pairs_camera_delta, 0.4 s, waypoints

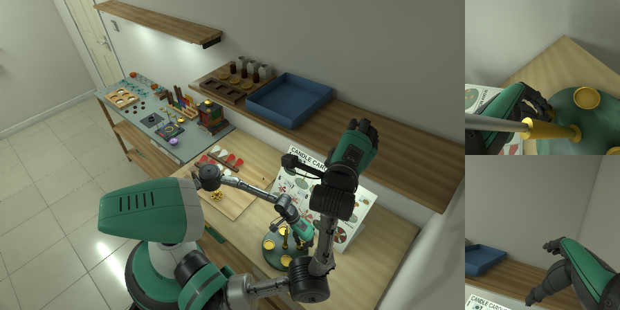R 263 -28 647, 24 -8 97, 51 -84 -20, 96, tips 15 -12 123, 21 106 124, 4 106 125, -13 107 122, -28 104 102. L 290 377 1132, 10 71 70, -78 -38 49, 3, tips 15 -37 124, 24 -56 125, 6 -54 124, -10 -40 66, -21 -39 60. Base. Camera 1133, -9 -71 -70

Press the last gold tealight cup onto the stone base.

R: position x=+3 y=+0 z=+1 rotation rx=+0.0 ry=-0.1 rz=+0.1 index index_x=+0 index_y=+0 index_z=+0 middle middle_x=+0 middle_y=+0 middle_z=+0 ring ring_x=+0 ring_y=+0 ring_z=+0 | L: position x=+2 y=+13 z=+14 rotation rx=+0.1 ry=-0.2 rz=+0.3 grip=+1 thumb thumb_x=+1 thumb_y=-2 thumb_z=-2 index index_x=+0 index_y=+1 index_z=+0 middle middle_x=+1 middle_y=-1 middle_z=+0 ring ring_x=+0 ring_y=+0 ring_z=-1 little little_x=+1 little_y=+0 little_z=+0 | base forward=+0 left=+0 turn_left=+0.0
